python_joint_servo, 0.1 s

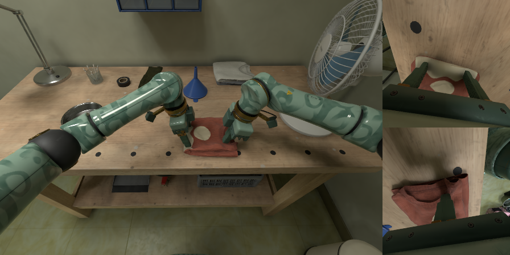R joints 72 36 -77 98 -131 94 121, 478 -120 913, 0 24 -97, -100 0 0, 0. L joints 65 14 -64 80 98 -107 1, 508 13 904, 0 -24 -97, 100 0 0, 80. Torso joints 347. Base. Head 0 50. Camera 140 0 1379, 64 0 -77, 0 -100 0
right.servo_j([1.262, 0.636, -1.352, 1.715, -2.279, 1.640, 2.109])
right.gripper.move(0.000)
left.servo_j([1.127, 0.236, -1.119, 1.399, 1.706, -1.859, 0.016])
left.gripper.move(0.080)
torso.move(0.347)
base.move(0.000, 0.000, 0.000)
head.move(0.001, 0.873)

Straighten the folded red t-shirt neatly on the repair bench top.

right.servo_j([1.248, 0.657, -1.352, 1.742, -2.284, 1.632, 2.118])
left.servo_j([1.126, 0.236, -1.119, 1.398, 1.705, -1.858, 0.014])
